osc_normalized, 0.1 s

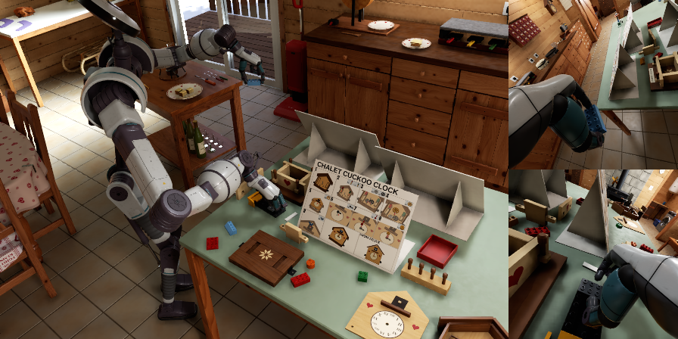R 578 -289 28, 16 10 -98, 59 -81 1, 22, tips 24 28 134, 25 88 135, 9 54 91. L 574 298 353, 1 0 -100, -97 26 -1, 34, tips 22 -24 153, 21 -101 155, 8 -56 78. Base. Camera 446 -1797 1295, 3 82 -58, 99 -10 -9

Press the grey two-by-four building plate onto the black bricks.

[0.000, 0.000, 0.020, 0.000, 0.000, 0.000, 0.62, 0.000, 0.000, 0.000, 0.000, 0.000, 0.000, 0.000, 0.000, 0.000, 0.000, 0.000, 0.000, 0.000, 0.000, 0.000, 0.68, 0.000, 0.000, 0.000, 0.000, 0.000, 0.000, 0.000, 0.000, 0.000, 0.000, 0.000, 0.000]
